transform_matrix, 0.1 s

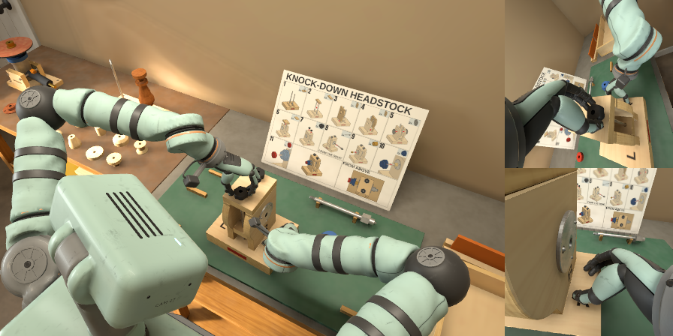R 452 -18 70, 5 57 -82, 92 -34 -18, 39, tips 13 13 105, 20 65 105, 5 65 105. L 427 52 246, 0 1 -100, -62 78 1, 27, tips 12 -18 105, 20 -58 105, 5 -58 105. Base. Camera -18 -257 908, 58 36 -74, 50 -87 -3
right matrix: 0.378 0.925 0.045 0.452 0.753 -0.335 0.566 -0.018 0.539 -0.180 -0.823 0.070; gripper: 0.039; thumb: 0.013 0.013 0.105; index: 0.020 0.065 0.105; middle: 0.005 0.065 0.105
left matrix: -0.784 -0.621 -0.003 0.427 -0.621 0.784 0.008 0.052 -0.002 0.008 -1.000 0.246; gripper: 0.027; thumb: 0.012 -0.018 0.105; index: 0.020 -0.058 0.105; middle: 0.005 -0.058 0.105
base: 0.000 0.000 0.000

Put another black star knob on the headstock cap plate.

right matrix: 0.388 0.921 0.037 0.452 0.751 -0.339 0.567 -0.019 0.535 -0.192 -0.823 0.065; gripper: 0.044; middle: 0.004 0.074 0.107
left matrix: -0.702 -0.712 -0.013 0.427 -0.712 0.702 0.018 0.051 -0.003 0.022 -1.000 0.246; gripper: 0.029; thumb: 0.013 -0.017 0.105; index: 0.019 -0.060 0.105; middle: 0.005 -0.059 0.104
